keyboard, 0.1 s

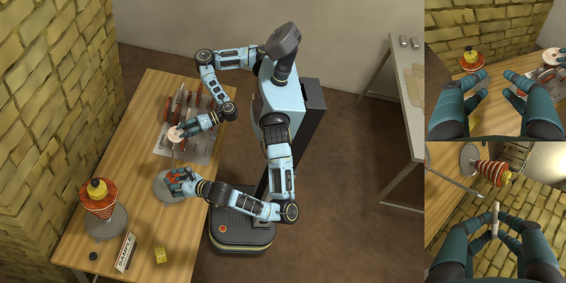R -15 1141 935, -89 34 -31, -16 -86 -49, 5, tips 19 -10 130, 19 10 131, -19 10 131, -19 -11 130. L -33 1090 669, -73 48 49, 56 0 83, 26, tips 19 21 131, 19 -21 131, -19 -21 131, -19 21 131. Base. Camera 1531, 8 78 62, 99 -10 0

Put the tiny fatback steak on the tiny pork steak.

R> a2 f7 s5 k6 e1 j1 x5 L> x1
